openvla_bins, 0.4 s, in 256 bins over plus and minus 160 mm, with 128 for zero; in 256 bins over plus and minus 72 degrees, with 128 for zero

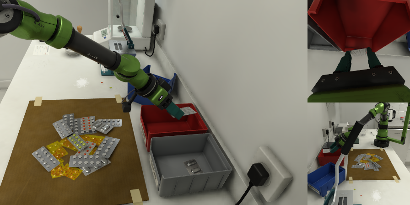R 66 25 723, 62 53 58, -42 -40 82, 48. Camera 539, 12 -81 -58

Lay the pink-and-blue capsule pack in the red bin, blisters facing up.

136 115 120 84 99 83 127
